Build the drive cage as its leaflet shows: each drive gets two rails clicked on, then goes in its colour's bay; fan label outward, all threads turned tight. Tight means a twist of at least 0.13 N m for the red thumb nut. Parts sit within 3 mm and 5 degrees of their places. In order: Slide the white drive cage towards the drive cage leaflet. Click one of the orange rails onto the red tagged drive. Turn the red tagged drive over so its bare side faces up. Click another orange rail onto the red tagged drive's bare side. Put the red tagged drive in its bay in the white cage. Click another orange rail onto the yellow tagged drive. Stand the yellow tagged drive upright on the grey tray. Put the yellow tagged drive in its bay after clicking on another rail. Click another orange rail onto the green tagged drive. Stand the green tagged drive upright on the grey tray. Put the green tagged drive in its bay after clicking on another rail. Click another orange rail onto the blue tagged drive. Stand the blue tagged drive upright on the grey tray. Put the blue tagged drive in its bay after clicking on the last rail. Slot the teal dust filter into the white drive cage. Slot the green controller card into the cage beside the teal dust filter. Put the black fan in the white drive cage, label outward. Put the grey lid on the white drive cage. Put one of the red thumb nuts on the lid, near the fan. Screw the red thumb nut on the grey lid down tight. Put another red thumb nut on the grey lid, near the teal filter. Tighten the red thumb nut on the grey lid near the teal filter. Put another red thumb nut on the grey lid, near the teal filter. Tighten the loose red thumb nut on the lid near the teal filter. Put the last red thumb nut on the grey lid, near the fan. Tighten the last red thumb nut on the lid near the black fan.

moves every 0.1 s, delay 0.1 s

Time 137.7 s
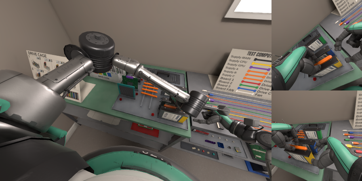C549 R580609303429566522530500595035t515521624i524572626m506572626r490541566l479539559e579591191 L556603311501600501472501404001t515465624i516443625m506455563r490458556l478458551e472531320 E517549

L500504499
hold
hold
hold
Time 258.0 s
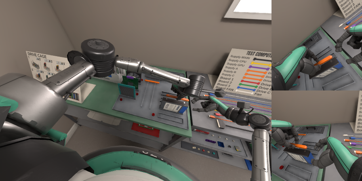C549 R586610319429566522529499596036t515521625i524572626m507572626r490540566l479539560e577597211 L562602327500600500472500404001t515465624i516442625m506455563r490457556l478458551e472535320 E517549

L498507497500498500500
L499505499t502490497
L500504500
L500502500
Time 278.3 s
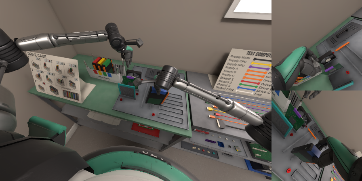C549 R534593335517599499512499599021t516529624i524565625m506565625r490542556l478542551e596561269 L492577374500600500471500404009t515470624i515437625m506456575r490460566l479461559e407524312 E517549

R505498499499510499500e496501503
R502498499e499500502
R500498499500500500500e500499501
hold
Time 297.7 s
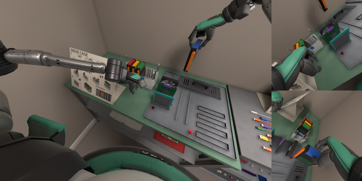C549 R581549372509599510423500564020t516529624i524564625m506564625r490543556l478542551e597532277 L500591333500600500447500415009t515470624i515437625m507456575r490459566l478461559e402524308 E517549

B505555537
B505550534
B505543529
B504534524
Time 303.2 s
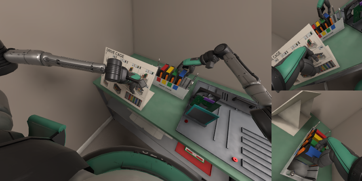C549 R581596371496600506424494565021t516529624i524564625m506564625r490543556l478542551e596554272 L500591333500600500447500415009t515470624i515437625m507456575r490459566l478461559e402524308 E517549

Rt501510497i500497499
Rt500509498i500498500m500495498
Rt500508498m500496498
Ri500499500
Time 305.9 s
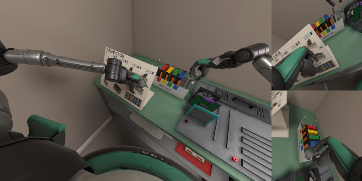C549 R586581347500600503481497598022t515529624i523565625m506567625r490540566l479539559e618554244 L500591333500600500447500415009t515470624i515437625m507456575r490459566l478461559e402524308 E517549

R508507460498528501500m500499500e512490469
R509511457498528500500
R509514454498528500500
R510518451498527500500
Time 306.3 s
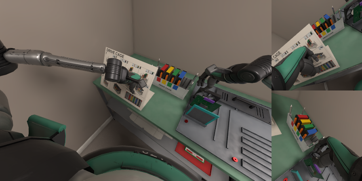C549 R589584329500600502522498597023t515527624i524566625m506566625r490541566l479539560e623550229 L500591333500600500447500415009t515470624i515437625m507456575r490459566l478461559e402524308 E517549

R510519452499526500500
R508516461499521500500
R506511474499514501500
R503506487499507500500
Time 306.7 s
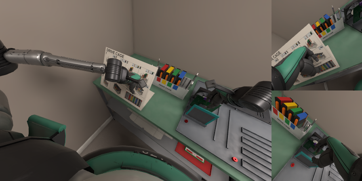C549 R592591310500600502556499583023t515527624i524566625m506566625r490541566l479539560e625545216 L500591333500600500447500415009t515470624i515437625m507456575r490459566l478461559e402524308 E517549

R501502496
R500501500499501500500
hold
hold
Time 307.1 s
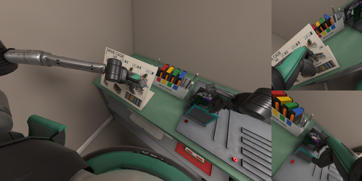C549 R593593306500600501562499579023t515527624i524566625m506566625r490541566l479539560e625543214 L500591333500600500447500415009t515470624i515437625m507456575r490459566l478461559e402524308 E517549

hold
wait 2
R500500501
hold
hold
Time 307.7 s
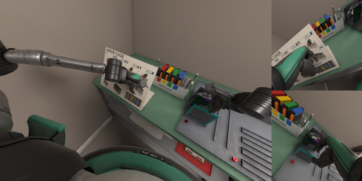C549 R593593306500600501562500579023t515527624i524566625m506566625r490541566l479539560e625544214 L500591333500600500447500415009t515470624i515437625m507456575r490459566l478461559e402524308 E517549

R500500500
hold
R500501500t500501500i500498500m500498500
R499506501499499500500t500502500i500499500m500499500
R497511503t501506499i499497499m500497499r500500498l500500498
R497513503t500499500i499500500m500500501r500499500l501500500
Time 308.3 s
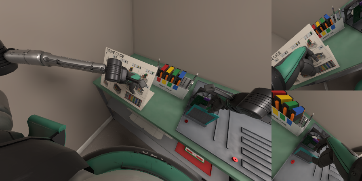C549 R593595307500600500561500579021t515529624i524565625m506564625r490541566l479539560e625545215 L500591333500600500447500415009t515470624i515437625m507456575r490459566l478461559e402524308 E517549

R498513502t500503500i500498500m500498500r500500499l500500499
R498511501t500499501i501500501m500500501r500500501l500500501
R499509499t500503500i500499500m500498499
R500505499t500499500i500501500m500501500
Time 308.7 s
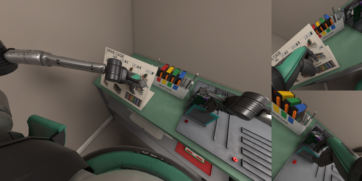C549 R592601308500600499561500579018t515531624i524563625m506563625r490540565l479539559e624548216 L500591333500600500447500415009t515470624i515437625m507456575r490459566l478461559e402524308 E517549

R500502500t500502500i500497500m500497500
Rt500503500i500496500m500496500
Ri500495500m500495500
Rt500504500i500495500m500495500
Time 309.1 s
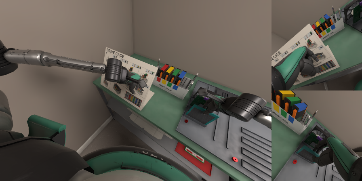C549 R592602308500600500561500579012t515533624i524560625m506560625r490540566l479539560e624548216 L500591333500600500447500415009t515470624i515437625m507456575r490459566l478461559e402524308 E517549

Ri500495500m500495500
Rt500503500i500495500m500495500
Rt500503500i500494500m500495500
Rt499500500i500497500m500499500
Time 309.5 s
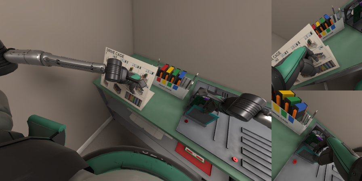C549 R592602308500600500561500579004t515536624i524555626m506555626r490540566l479539560e624548216 L500591333500600500447500415009t515470624i515437625m507456575r490459566l478461559e402524308 E517549

Rt500505498i499498498m500498498r500500499l500500499
Rt501511496i499497497m499497497r500500497l501500497
R501499500t501514495i499496497m499495497
R500495500t501512496r500500497
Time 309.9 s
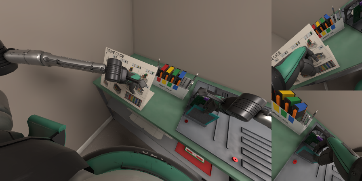C549 R592602307500600500561500579003t515536624i523554625m506554625r491540565l479539559e624548216 L500591333500600500447500415009t515470624i515437625m507456575r490459566l478461559e402524308 E517549

R500490500t501511497r499500497l501500498
R500485500l500500498
R500481500r500500497l500500498
R500481500i499494498r500501497l500500498
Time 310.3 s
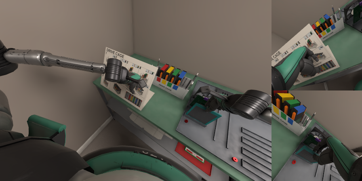C549 R592598308500600500561500579002t515538624i524554625m506554625r490540561l479539556e625547216 L500591333500600500447500415009t515470624i515437625m507456575r490459566l478461559e402524308 E517549

R500483500
R500490500r500501497l500501498
hold
R500499500
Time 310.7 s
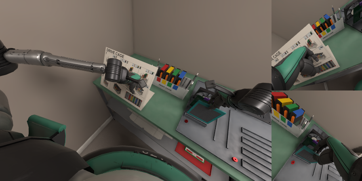C549 R592591307500600500561500579002t515538624i524554625m506554625r490541558l479540553e625545216 L500591333500600500447500415009t515470624i515437625m507456575r490459566l478461559e402524308 E517549

Rr500501499l500501498
R500498500 L501499499
R502489503 L509496497
R505477507r499501499l500501500 L519492495
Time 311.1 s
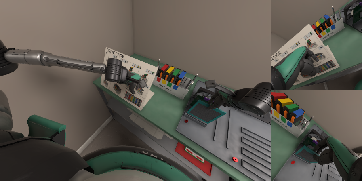C549 R592590308500600500561500579002t515537624i524554625m506554625r490542556l478541551e625545216 L501591333500600500447500415009t515470624i515437625m507456575r490459566l478461559e403524308 E517549

R510462512 L531488493
R513451515 L541484490
R514446517500498500500e500494520 L546482488e547488523
R515447520500495500500e500493522 L546482488e549486519
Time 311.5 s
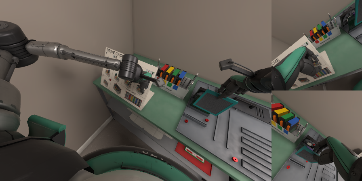C549 R597572313500600500561500579002t515538624i524554625m506554625r490543556l478542551e625544221 L516585329500600500447500415009t515470624i515437625m507456575r490459566l478461559e415522316 E517549

R519454525500488499500 L545482487e548488514
R523464529500481499500 L543483488
R524478530500475500500 L535486490
R522493529500472500500 L524491493
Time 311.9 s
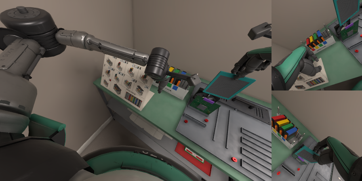C549 R605555324500600499542501591002t515538624i524554625m506554625r490543556l478542551e625542230 L535579324500600500447500415009t515470624i515437625m507456575r490459566l478461559e436517322 E517549

R522498529501471499500 L512494497
R521500528501471499500
R521501528501471499500 L500500500
R521501528501471499500
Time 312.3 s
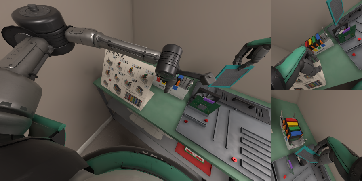C549 R614554335501600499505501600002t515538624i524554625m506554625r490543556l478542551e623543236 L539577322500600500447500415009t515470624i515437625m507456575r490459566l478461559e442517323 E517549

R522500528501471499500
R522500527501472499500
R517500522500478499500
R511500515500485499500
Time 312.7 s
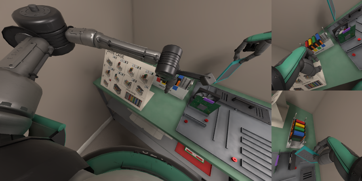C549 R624554348501600501458500591002t515538624i524554625m506554625r490543556l478542551e618541252 L539577322500600500447500415009t515470624i515437625m507456575r490459566l478461559e442517323 E517549

R506499506501492499500
R502499501 L499499499
hold
hold
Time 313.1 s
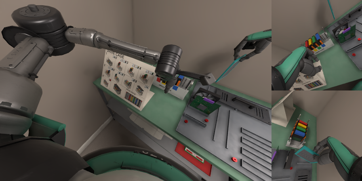C549 R627554351502600501449500586002t515538624i524554625m506554625r490543556l478542551e614537259 L539577322500600500447500415009t515470624i515437625m507456575r490459566l478461559e442517323 E517549

hold
hold
hold
hold
B501504505
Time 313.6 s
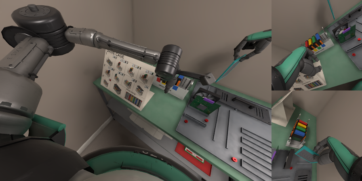C549 R627554351502600501449500586002t515538624i524554625m506554625r490543556l478542551e614537259 L539577322500600500447500415009t515470624i515437625m507456575r490459566l478461559e442517323 E517549

B503515520
B505527537
B507536547
Rt502511496i498494498 B507537549
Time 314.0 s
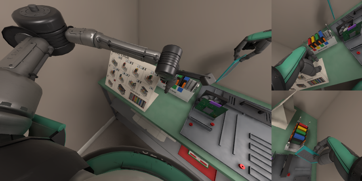C548 R626555351501600502450499586002t515537624i524554625m506554625r490543556l478542551e610538263 L539577323499600500447500415009t515470624i515437625m507456575r490459566l478461559e437517325 E517549

B506530541
B503517524
B502510514
B505515521
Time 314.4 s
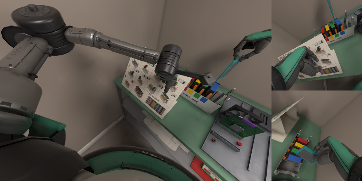C549 R627553351503600501449501586002t516538624i524554625m506554625r490543556l478542551e617537257 L540577322501600499447500415009t515470624i515437625m507456575r490459566l478461559e445517321 E517549

B511526537
B514534548
B513535549
B511529540
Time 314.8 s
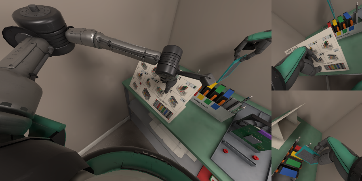C548 R626554351501600502450499586001t516538624i524554625m506554625r490543556l478542551e612538260 L539577322499600501447500415009t515470624i515437625m507456575r490459566l478461559e440517325 E517549

B507517523
R512498487501500501500
hold
hold
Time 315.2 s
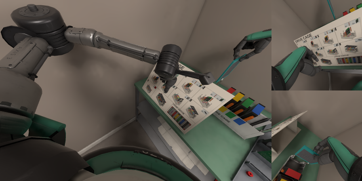C549 R627554351503600501449501586001t516538624i524554625m506554625r490543556l478542551e616537258 L540577322501600499447500415009t515470624i515437625m507456575r490459566l478461559e444517322 E517549

hold
hold
hold
hold
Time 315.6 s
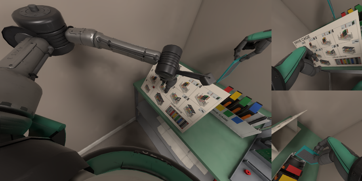C549 R627554351502600501449500586001t516538624i524554625m506554625r490543556l478542551e614537259 L539577322500600500447500415009t515470624i515437625m507456575r490459566l478461559e442517323 E517549

hold
hold
R500501500
R499506500501500502500
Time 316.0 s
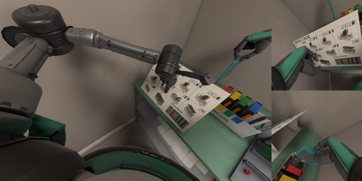C549 R627554351502600501449500586001t516538624i524554625m506554625r490543556l478542551e614537260 L539577322500600500447500415009t515470624i515437625m507456575r490459566l478461559e442517324 E517549

R501512497502499504500
R502520495
R502526496501499502500
R501530498
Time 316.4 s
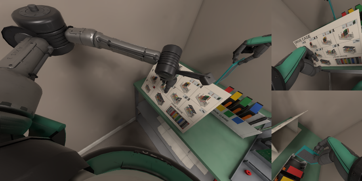C549 R628558350499600503449497586001t516538624i524554625m506554625r490543556l478542551e616541256 L539577322500600500447500415009t515470624i515437625m507456575r490459566l478461559e443517323 E517549

R500530500500500501500
R498526501
R498520500
R499511499
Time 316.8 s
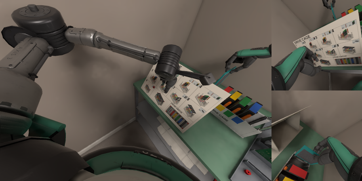C549 R628571349497600503448496586001t516538624i524554625m506554625r490543556l478542551e615547254 L539577322500600500447500415009t515470624i515437625m507456575r490459566l478461559e442517323 E517549

hold
hold
hold
hold
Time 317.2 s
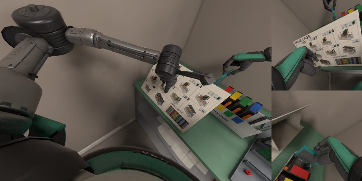C549 R627575349497600503448496586001t516538624i524554625m506554625r490543556l478542551e615548253 L539577322500600500447500415009t515470624i515437625m507456575r490459566l478461559e442517323 E517549

hold
Rt500511496
R499499500
hold
hold
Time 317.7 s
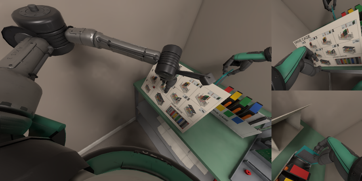C549 R627575349497600503448496586001t515538624i524554625m506554625r490543556l478542551e615548253 L539577322500600500447500415009t515470624i515437625m507456575r490459566l478461559e442517323 E517549

hold
R500503500501501500500
R500507500
R500509500501501500500
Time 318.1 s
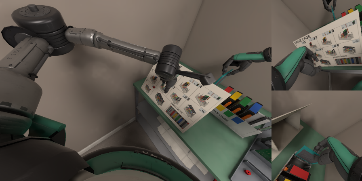C549 R627576349497600504449495586001t515538624i524554625m506554625r490543556l478542551e615548253 L539577322500600500447500415009t515470624i515437625m507456575r490459566l478461559e442517323 E517549

R500509500
R500509500
R500508500
hold
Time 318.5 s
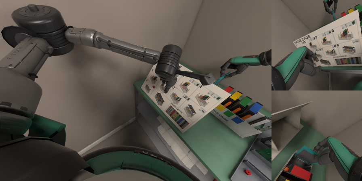C549 R627580350497600505450495586001t515538624i524554625m506554625r490543556l478542551e615550252 L539577322500600500447500415009t515470624i515437625m507456575r490459566l478461559e442517323 E517549

hold
hold
R499507499
R499515499
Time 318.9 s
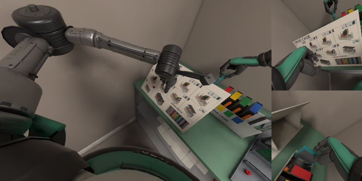C549 R627581350497600505450494586001t515538624i524554625m506554625r490543556l478542551e615551252 L539577322500600500447500415009t515470624i515437625m507456575r490459566l478461559e442517323 E517549

R499521499
R499523500
R499525500
R499524499
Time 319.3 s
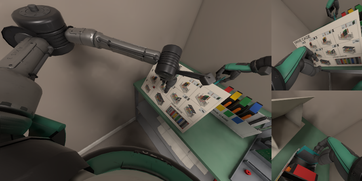C549 R627589349497600505450495586001t515538624i524554625m506554625r490543556l478542551e614554251 L539577322500600500447500415009t515470624i515437625m507456575r490459566l478461559e442517323 E517549

R499520499
R500514500
R500510500
R499508500
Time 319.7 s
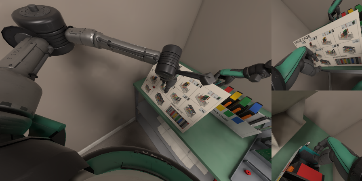C549 R627599349498600505450495586001t515538624i523554625m506554625r490543556l478542551e613557250 L539577322500600500447500415009t515470624i515437625m507456575r490459566l478461559e442517323 E517549

R499504500
R499501500500500501500
hold
hold
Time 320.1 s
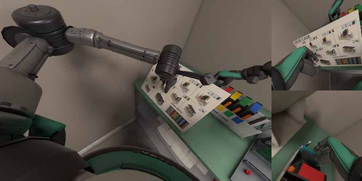C549 R627600349497600505450494586001t515538624i523554625m506554625r490543556l478542551e612558251 L539577322500600500447500415009t515470624i515437625m507456575r490459566l478461559e442517323 E517549

Rt501508497i499495498m500496498
R500499500500501500500t500503499i500499499m500499499
Rt500499500i500501500m500501500
R500498500500499500500t500499500i500502500m500502500
R500491500t500498500i500502500m500502500
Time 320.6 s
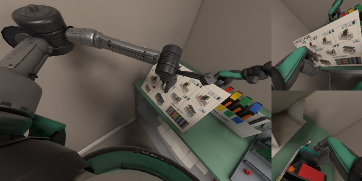C549 R627600349497600505450494587004t515536624i524555625m506555625r490543556l478542551e613558250 L539577322500600500447500415009t515470624i515437625m507456575r490459566l478461559e442517323 E517549

R500483499t500501500i500501500m500501500
R501476495t500498500i500503500m500503500e508491493
R503474488500501500500t500493500i500509500m500509500r500499502l500500502
R507474473500502500500r500498506l501498505
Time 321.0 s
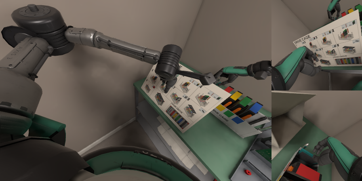C549 R627592348497600505450494586008t514535624i524557625m506558625r490543556l478542551e614556249 L539577322500600500447500415009t515470624i515437625m507456575r490459566l478461559e442517323 E517549

R509476458499504500500r500499504l501497505
R509483454499513499500r500499503l501498505
R508491457498522498500r501498503l500500503
R506497463498526498500r501498504l500500502
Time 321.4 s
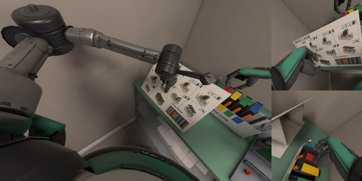C549 R630584334499600505459495591022t514528624i524565625m506565625r490541561l478539556e622552232 L539576322500600500447500415009t515470624i515437625m507456575r490459566l478461559e442517323 E517549

R505499468498527497500r500499503l500500502
R504500470498527497500
R504500470498527498500r500501501l501500501
R505501469498528498500r500501501
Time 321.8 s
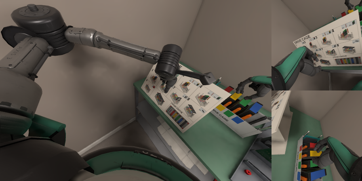C549 R633583317505600501502499600022t514528624i524565625m506565625r490539565l478539559e626539210 L539576322500600500447500415009t515470624i515437625m507456575r490459566l478461559e442517323 E517549

R506500469498528498500r500501501
R506500470498528497500
R506500470498528497500e494472488
R506499470499528497500
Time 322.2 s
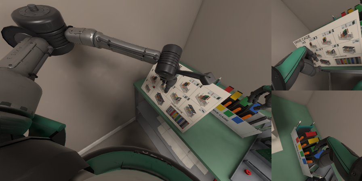C549 R635583305508600496538500593022t514528624i524565625m506565625r490540566l479539559e624519201 L539576322500600500447500415009t515470624i515437625m507456575r490459566l478461559e442517323 E517549

R506499471499527497500
R505500477498521498500
R504500485498515499500
R502500493
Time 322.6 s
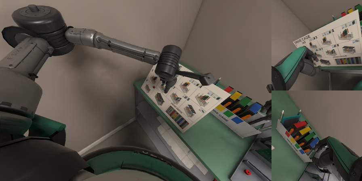C549 R638583292510599491571499570022t514528624i524565625m506565625r490540566l479539559e622511197 L539577322500600500447500415009t515470624i515437625m507456575r490459566l478461559e442517323 E517549

R500500498499502500500
hold
hold
B499498495
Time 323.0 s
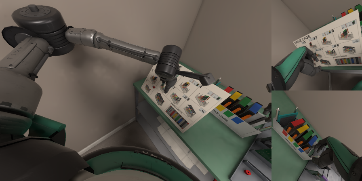C549 R638583291510599490574500567022t514528624i524565625m506565625r490540566l479539559e622511197 L539577322500600500447500415009t515470624i515437625m507456575r490459566l478461559e442517323 E517549

B496491481
B491481464
B487475452
B486474449
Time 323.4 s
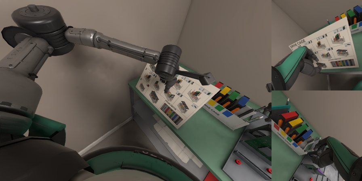C549 R638583291510599489574500567022t514528624i524565625m506565625r490540566l479539559e623511199 L540577322501600499447500415009t515470624i515437625m507456575r490459566l478461559e441517322 E517549

B489477455
B493485470
hold
hold
